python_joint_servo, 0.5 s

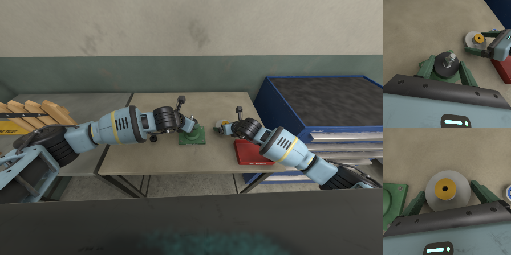R joints 51 40 -55 98 -154 54 39, 580 -207 19, 68 18 -71, 25 -97 0, 110. L joints 81 25 -84 101 -143 55 47, 537 -18 107, 56 -44 -70, -62 -78 0, 58. Torso joints 491. Base. Head -2 50. Camera 126 -3 560, 64 -2 -77, -4 -100 0
right.servo_j([0.896, 0.693, -0.953, 1.713, -2.693, 0.943, 0.685])
right.gripper.move(0.110)
left.servo_j([1.419, 0.433, -1.474, 1.771, -2.489, 0.967, 0.824])
left.gripper.move(0.058)
torso.move(0.491)
base.move(0.000, 0.000, 0.000)
head.move(-0.039, 0.872)

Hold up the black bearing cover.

right.servo_j([0.901, 0.718, -0.943, 1.768, -2.682, 0.978, 0.695])
left.servo_j([1.489, 0.441, -1.454, 1.815, -2.421, 1.022, 0.825])
left.gripper.move(0.048)
